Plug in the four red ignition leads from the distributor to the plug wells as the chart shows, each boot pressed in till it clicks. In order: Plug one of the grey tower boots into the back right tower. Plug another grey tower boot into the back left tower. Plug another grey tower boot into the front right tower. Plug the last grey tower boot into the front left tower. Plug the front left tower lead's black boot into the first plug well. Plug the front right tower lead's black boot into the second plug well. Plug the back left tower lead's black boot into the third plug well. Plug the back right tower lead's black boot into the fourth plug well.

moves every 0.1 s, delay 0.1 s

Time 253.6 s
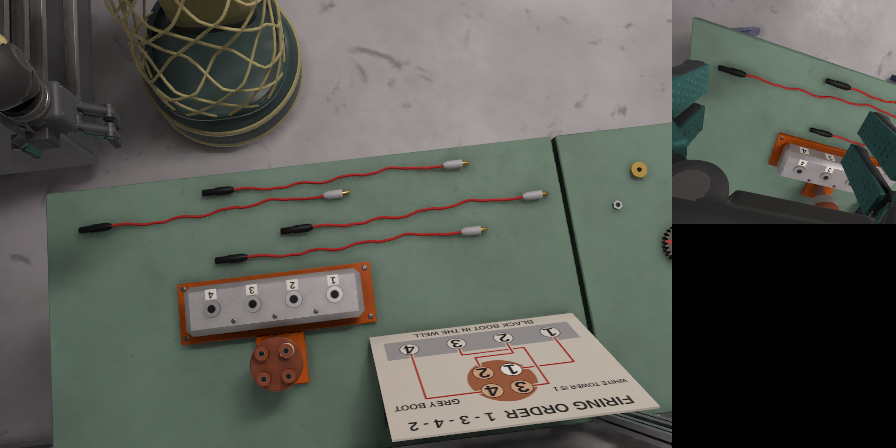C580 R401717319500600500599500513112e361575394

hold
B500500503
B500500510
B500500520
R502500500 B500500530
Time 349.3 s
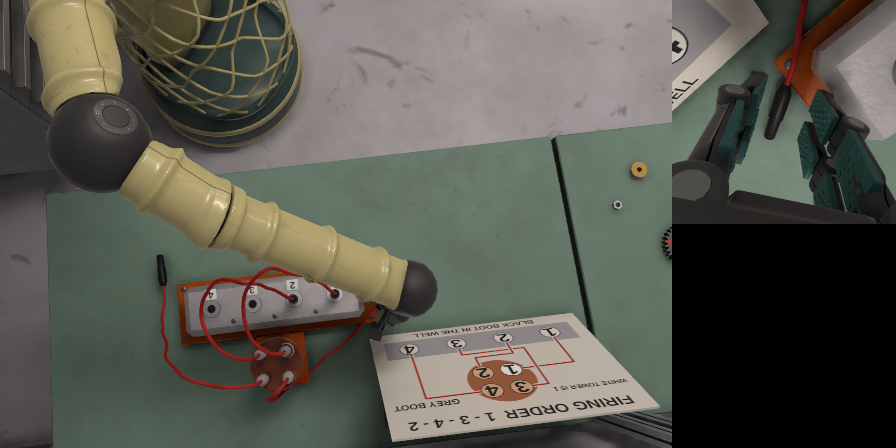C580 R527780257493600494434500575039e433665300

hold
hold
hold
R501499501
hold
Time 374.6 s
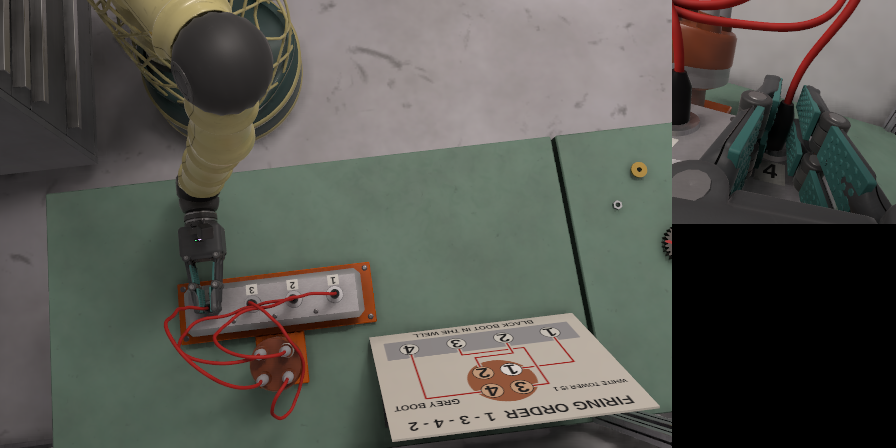C580 R443773257513499401401500487017e470659322

hold
hold
hold
R500497501499500500515
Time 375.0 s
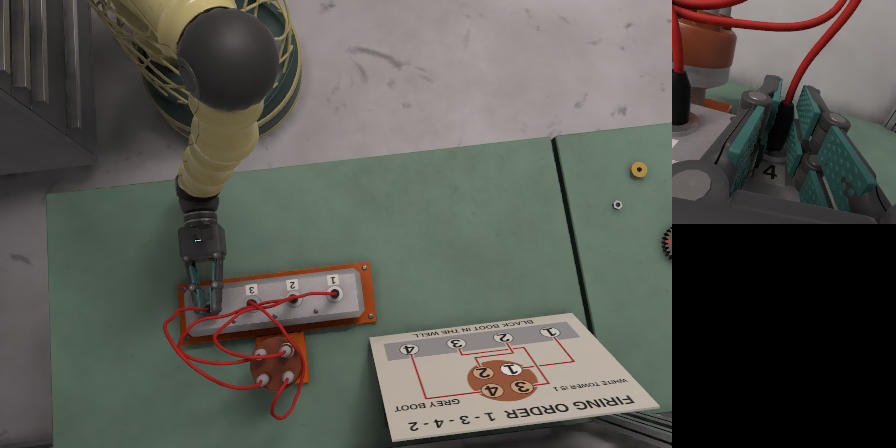C580 R443773256512501401401500488017e471658323

hold
R499498501
R500500501
R501499503
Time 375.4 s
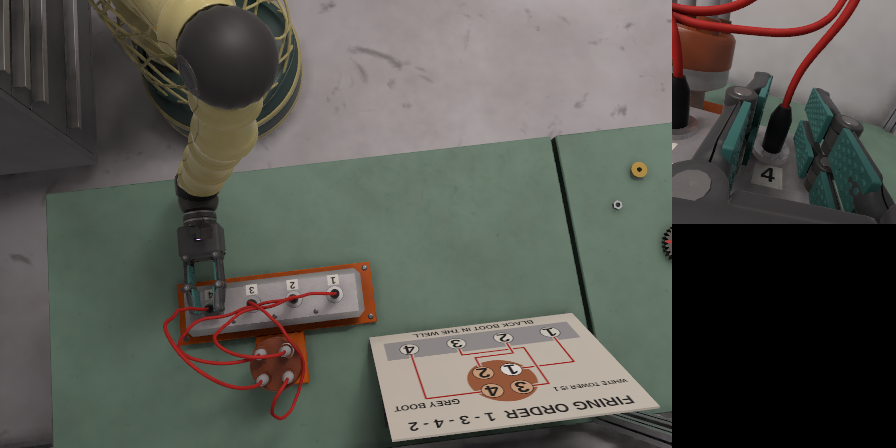C580 R442772257512500401401500488032e471658323

R500497509e510500508
R498491518e521500518
R496484527e520493520
R496476533500500500540e524487527
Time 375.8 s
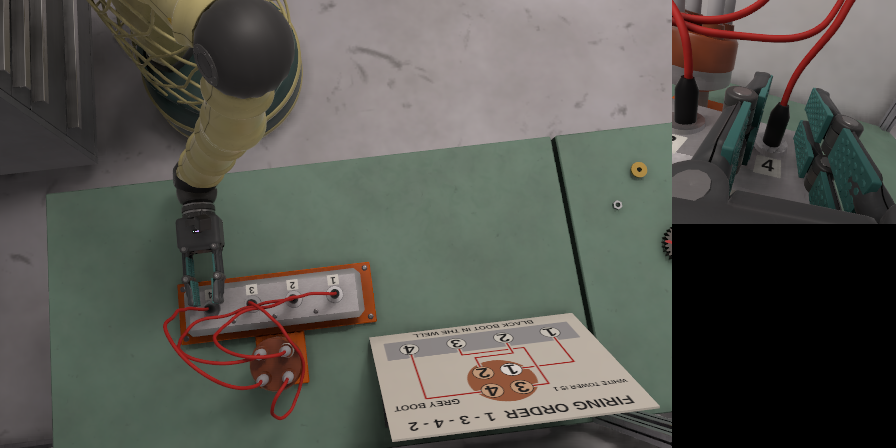C580 R442770262513500401401500487032e476658327

R496469534500500500540e527483534
R496465536499500500540
R497465536499501500540
R496470529500501500540
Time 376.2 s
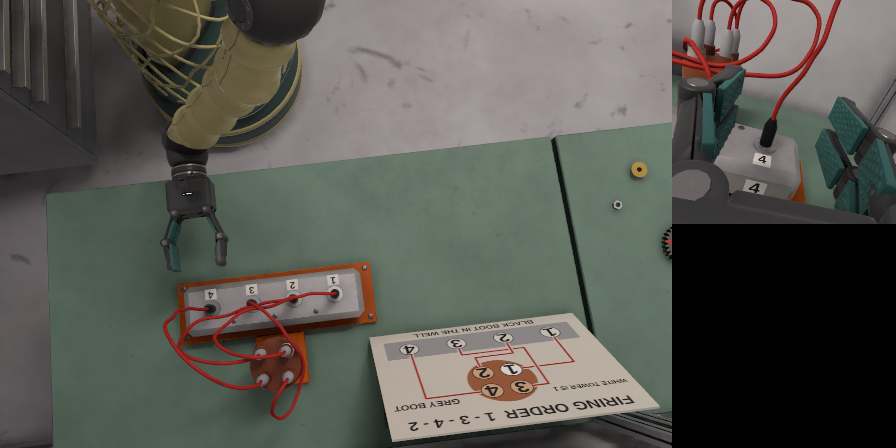C580 R440756277513500401401500487072e485650339

R498478521500500500540
R500488512499500500500
R501495505
R500499501
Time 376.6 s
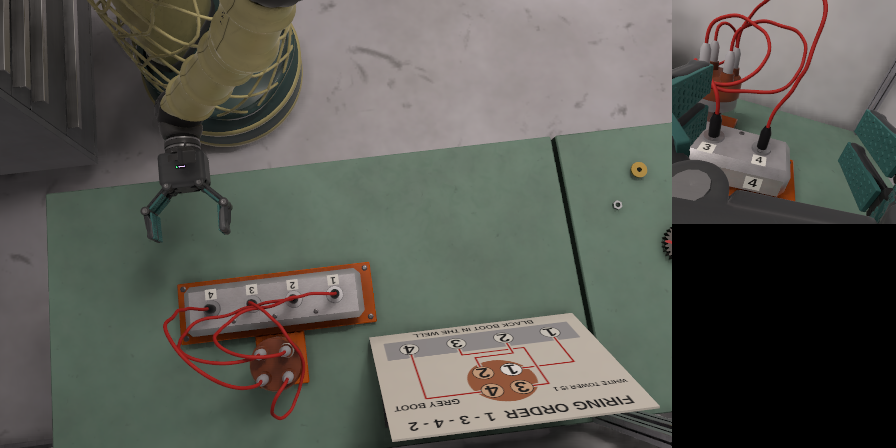C580 R439748285513500401401500487111e486641346

hold
hold
hold
R499500500
hold
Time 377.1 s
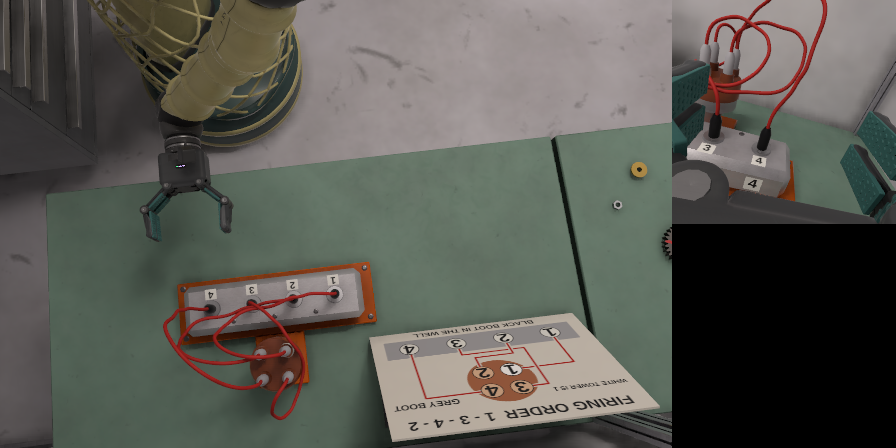C580 R439748285513500401401500487112e486641346

hold
hold
hold
hold
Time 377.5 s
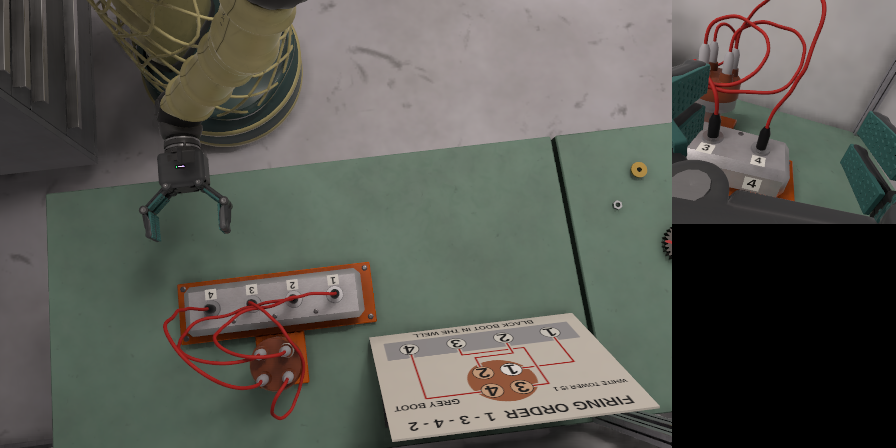C580 R439749285513500401401500487112e486641346

hold
hold
hold
hold
